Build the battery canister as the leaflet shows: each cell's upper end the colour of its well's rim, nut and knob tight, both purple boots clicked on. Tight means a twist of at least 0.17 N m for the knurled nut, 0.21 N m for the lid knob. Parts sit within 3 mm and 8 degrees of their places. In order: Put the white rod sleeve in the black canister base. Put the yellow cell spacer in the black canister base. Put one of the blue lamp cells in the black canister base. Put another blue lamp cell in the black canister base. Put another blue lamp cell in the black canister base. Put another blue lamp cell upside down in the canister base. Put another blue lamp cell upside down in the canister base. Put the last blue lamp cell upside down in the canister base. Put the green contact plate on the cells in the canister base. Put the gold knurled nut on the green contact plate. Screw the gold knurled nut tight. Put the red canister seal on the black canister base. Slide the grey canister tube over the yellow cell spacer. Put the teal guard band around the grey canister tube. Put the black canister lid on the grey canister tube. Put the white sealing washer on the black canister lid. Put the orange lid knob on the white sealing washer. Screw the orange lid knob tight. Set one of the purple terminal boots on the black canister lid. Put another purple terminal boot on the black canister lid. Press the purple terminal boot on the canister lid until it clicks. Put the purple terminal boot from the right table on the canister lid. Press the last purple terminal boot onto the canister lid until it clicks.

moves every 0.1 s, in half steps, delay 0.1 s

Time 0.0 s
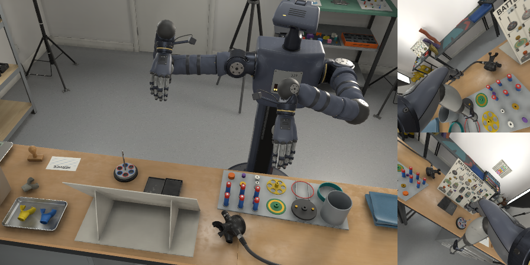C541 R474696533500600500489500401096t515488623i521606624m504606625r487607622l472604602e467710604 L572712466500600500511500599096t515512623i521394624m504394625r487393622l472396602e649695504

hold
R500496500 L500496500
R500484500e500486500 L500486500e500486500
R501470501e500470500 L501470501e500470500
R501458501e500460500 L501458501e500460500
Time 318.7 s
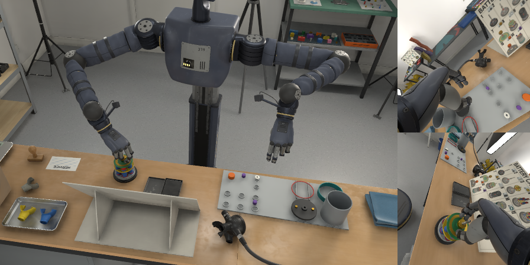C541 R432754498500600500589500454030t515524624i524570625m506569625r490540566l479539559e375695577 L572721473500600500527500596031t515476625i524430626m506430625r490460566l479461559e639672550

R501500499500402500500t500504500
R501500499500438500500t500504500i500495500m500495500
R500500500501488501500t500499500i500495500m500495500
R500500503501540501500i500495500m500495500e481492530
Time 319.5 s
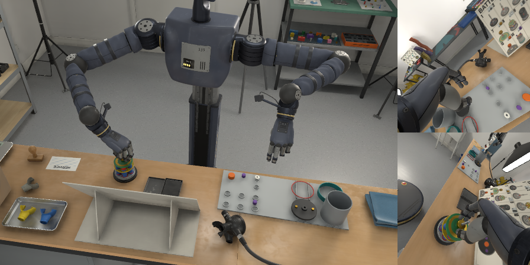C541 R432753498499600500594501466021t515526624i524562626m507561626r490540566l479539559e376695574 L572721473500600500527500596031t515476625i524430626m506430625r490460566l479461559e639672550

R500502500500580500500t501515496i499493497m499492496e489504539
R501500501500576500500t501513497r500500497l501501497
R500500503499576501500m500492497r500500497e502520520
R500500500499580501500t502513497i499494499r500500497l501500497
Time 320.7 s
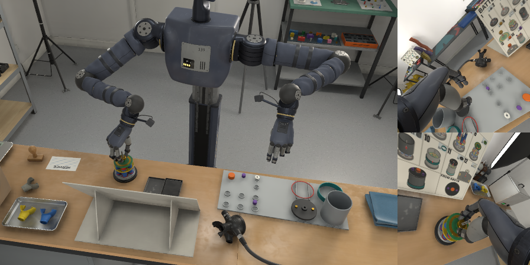C541 R432753498501600499435500424018t514528624i524561626m506562626r490540558l479539553e386713570 L572721472500600500527500596031t515476625i524430626m506430625r490460566l479461559e639672550

R501500501501412501500t501497500i500504500m500503500r500500501
R500500503501394501500t500496500i500505500m500505500e447440561
R500500503500394500500t500496500i500506500m500506499r500500502l500500502
R500500500499404499500t500499500m500504499e468444534
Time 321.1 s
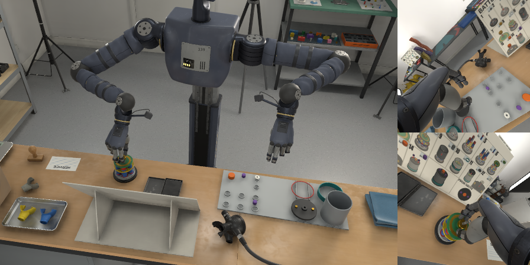C541 R432754498499600501483501401025t514525624i524565625m506566626r490540560l478539554e378705579 L572721473500600500527500596031t515476625i524430626m506430625r490460566l479461559e639672550

R499500499500414497500t501500500r500500502
R499498499501420499500r500500502l500500502
R499498499499424499500i499500500r500500502
R497498500499426499500r500500502
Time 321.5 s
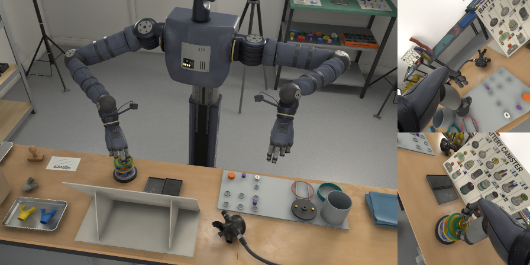C541 R432754498499600501549501413030t515524624i524569626m506570625r491540562l478539556e374695583 L572721472500600500527500596031t515476625i524430626m506430625r490460566l479461559e639672550

R499498499499422499500r500500502l501500502
R501500499501416499500
R501500499501410499500t500504500i500495500m500495500r500501502
R501500499500402500500l500500501
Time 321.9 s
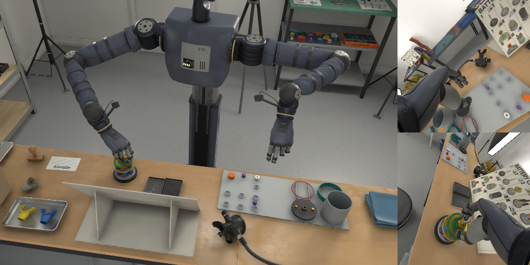C541 R432754498499600500590501456030t515524624i523569625m506570625r491540565l479539559e376695576 L572721473500600500527500596031t515476625i524430626m506430625r490460566l479461559e639672550

R500500500500406500500t500504500i500494500m500495500e537504427
R500498500500446500500t500504500i500494500m500495500
R500498500500498500500t500499500i500494500m500495500
R500500503500550500500i500499500m500495500
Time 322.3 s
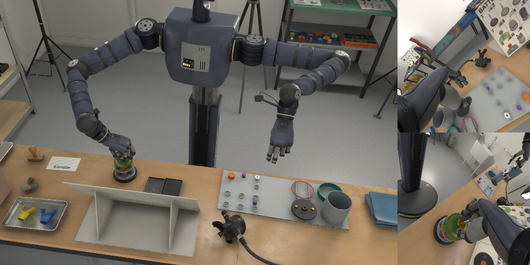C541 R432753497500600500599500514021t515527624i524563626m506564625r491540566l479539560e382697564 L572721472500600500527500596031t515476625i524430626m506430625r490460566l479461559e639672550

R500502503500586500500m500495500
R497500503500594500500t500501500i500499499m500499500
R497500500500592500500t501507499i500494499m500497499l500500499e471478558
R499502499499586501500t501512497i499492498m499494497r499500497l500500497
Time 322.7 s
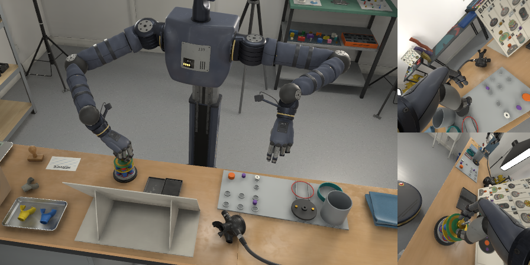C541 R432753498500600500593500463021t515525624i524562626m507562626r491541566l479539560e376696575 L572721473500600500527500596031t515476625i524430626m506430625r490460566l479461559e639672550

R497500500499578501500t501515496i498491497m499492496l501500497e488498538
R499500501500576500500r500500497
R499500501500576500500t502514496i498491497m500492496r500500497l501501498
R499500501499576501500m500492497l501501498
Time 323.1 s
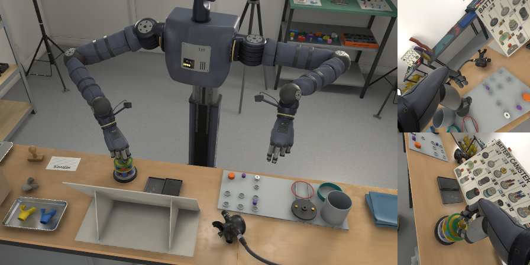C541 R432754498500600501554501416017t514528624i524560625m506561626r490540563l479539557e374695583 L572721472500600500527500596031t515476625i524430626m506430625r490460566l479461559e639672550

R499500501499582501500r500500497l500500498
R499500501500592500500r500500497l500500498
R500500500500600500500
R500500500500604503500t503513497r500501497l500501498e549554435
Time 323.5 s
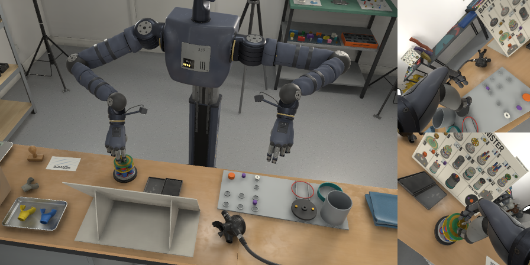C541 R432754498501600500493500400017t514529624i524560626m506561626r490540560l479540554e377701581 L572721472500600500527500596031t515476625i524430626m506430625r490460566l479461559e639672550

R501500501500594503500t502509498i499494498m500494498r500500499l500500499
R501500501501558501500t500502500i500499500m500499500r500500501l500500501
R503500503501524501500t500499500i500501500m500501500
R501500504t501498500i500503500m500503500
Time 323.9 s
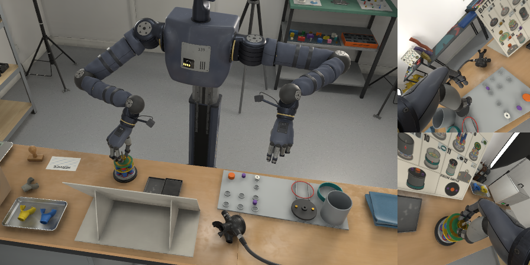C541 R432754497500600499435500424018t514528624i524560626m506562626r490540558l478540553e386711569 L572721472500600500527500596031t515476625i524430626m506430625r490460566l479461559e639672550

Rt501497500i500504500m500503500
Rt500495500i500507500m500506500r500500501
Rt500498500i499508499m500506499r500500502l501499502
Ri500505500m500504499r500500504l501498503
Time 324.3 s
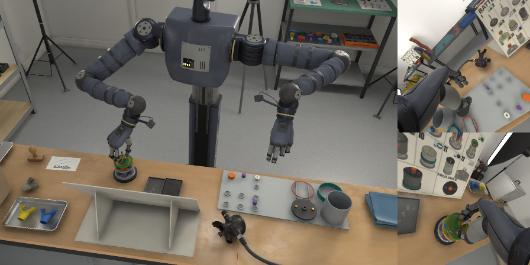C541 R432754498500600499433499426025t514525624i524565626m506566626r490540560l478540554e387712569 L572721472500600500527500596031t515476625i524430626m506430625r490460566l479461559e639672550

Rt501501500i500502500m500501499r500500504
R500500500500486500500r500500504l500500502
R500500500501444499500l500500502
R499498501501408499500e446446559
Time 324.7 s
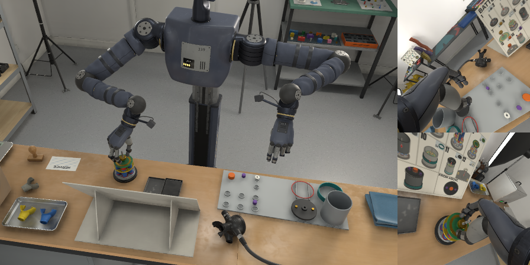C541 R432754498500600500436499423030t515524624i524570626m506570625r490540564l479538557e386711569 L572721472500600500527500596031t515476625i524430626m506430625r490460566l479461559e639672550

R497498503500394500500l500500502
R499498501499396499500e459438550
R500498500499408499500
R499498499499418499500
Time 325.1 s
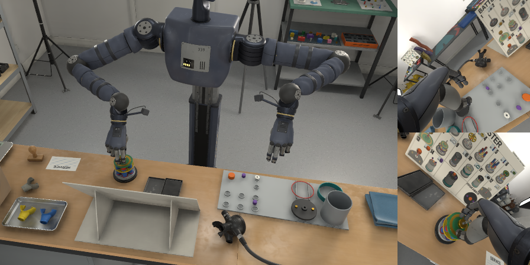C541 R432754498499600501505501400030t515524624i524570626m506570625r490540566l479539559e376699581 L572720473500600500527500596031t515476625i524430626m506430625r490460566l479461559e639672550

R499500499500422497500
R499498499500426497500
R499498499499426499500
R499498499500424500500
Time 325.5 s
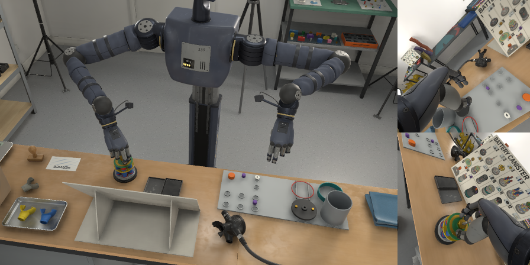C541 R432754498499600501561501421030t515524624i524570626m506570625r490540566l479539560e373693582 L572721472500600500527500596031t515476625i524430626m506430625r490460566l479461559e639672550

R499498499500418500500
R501498499499412499500t500503500i500495500m500496500
R501500499500404497500t500504500i500494500m500495500e531510432
R500500500501404499500i500494500
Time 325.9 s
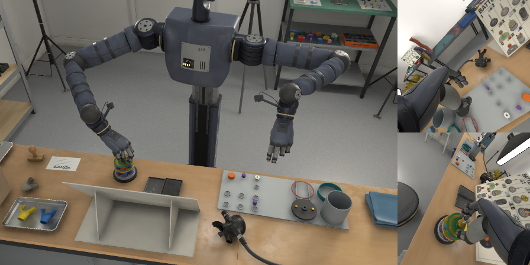C541 R432753498499600500596500471029t515525624i524569626m506569625r490540566l479539560e377695573 L572721472500600500527500596031t515476625i524430626m506430625r490460566l479461559e639672550

R500498500500442500500t500504500i500494500m500495500
R501500499501494501500t500499500i500494500m500495500
R500500503500546503500i500498499m500495500
R498500504499584501500m500495500
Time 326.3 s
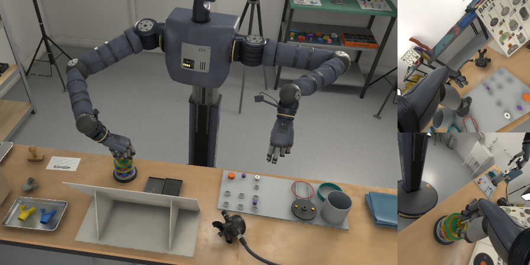C541 R432753497500600500599500512020t515527624i524563626m506562625r490540566l479539560e381696564 L572721472500600500527500596031t515476625i524430626m506430625r490460566l479461559e639672550

R497500503500594500500i499500499m500498500e465482569
R497500500500592500500t501506499i499495499m500498498
R497502500500586500500t501511498i499492499m500494497r500500497l500501498
R499502501500580500500t501515496i499491498m500492496l501500497
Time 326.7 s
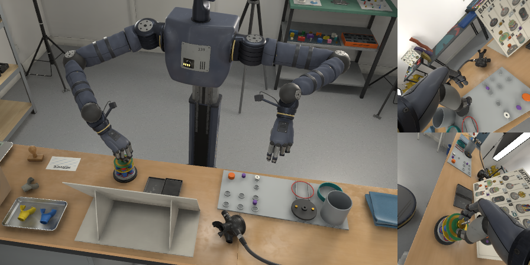C541 R432753498499600501586501449020t515527624i524562625m506562626r490540566l479539560e375693577 L572721473500600500527500596031t515476625i524430626m506430625r490460566l479461559e639672550

R499502501499576501500l501501497e497518530
R499502501497576500500r500500497l501501497
R499502501497578500500t502513497
R500502500500580500500t503513497m499492497r500500497l500500498
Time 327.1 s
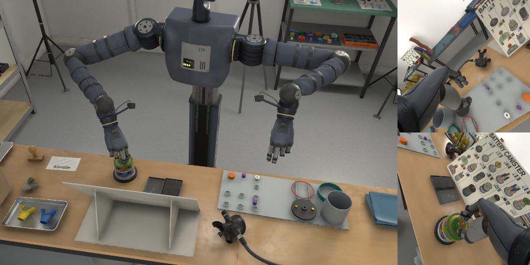C541 R432754498500600500542500409017t514528624i524560625m507561625r490540562l479540556e374695583 L572721472500600500527500596031t515476625i524430626m506430625r490460566l479461559e639672550

R501502501501590501500r500500497l500500498
R501502501500600503500
R501500501499604501500r500501497l500501498
R501500501500596500500t502509498i499494498m500495498r500501499l500500499
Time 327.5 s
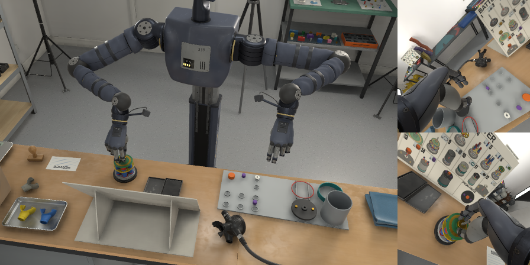C541 R432754498500600500476500403017t515528624i524560625m506561625r491540559l479540553e379704578 L572721472500600500527500596031t515476625i524430626m506430625r490460566l479461559e639672550

R501500501501562501500t500503499i500498499m500499499r500500501l500500501
R501500501501516501500t500499500i500501500m500501500
R501502501501456501500t500498500i500503500m500502500
R501502501501412501500t501497500i500504500m500503500e450450552
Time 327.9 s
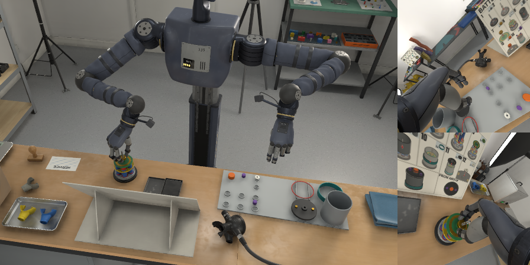C541 R432754497501600500436500424019t514527624i525560625m506563626r491541559l479540554e386712570 L572721472500600500527500596031t515476625i524430626m506430625r490460566l479461559e639672550

R500500503500396500500t500496500i500506500m500505500
R500498503500394500500t500497500i499507500m500506499r500500502l500500502
R500498500500404500500t500499500m500504500r500500504l500500503e470444532
R499498499500416497500t501501500
